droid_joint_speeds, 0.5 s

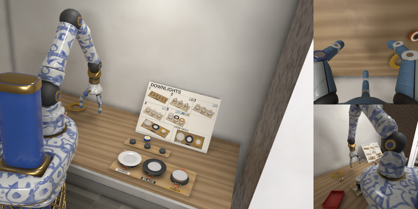R joints 8 33 -7 117 7 31 -65, 452 -104 100, 0 -1 -100, 72 70 -1, 112, tips 0 -64 147, 56 32 147, -56 32 147. Torso joints 591. Base. Camera -986 -443 899, 89 -1 -45, 5 -99 13

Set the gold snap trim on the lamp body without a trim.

[-0.45, 0.29, -0.05, -0.59, 0.06, 0.32, 0.41, 0.17, 0.000, -0.006, 0.000, 0.003, 0.001, 0.000, -0.004, 0.003, 0.000, -0.002, 0.000, 0.000, 0.000]
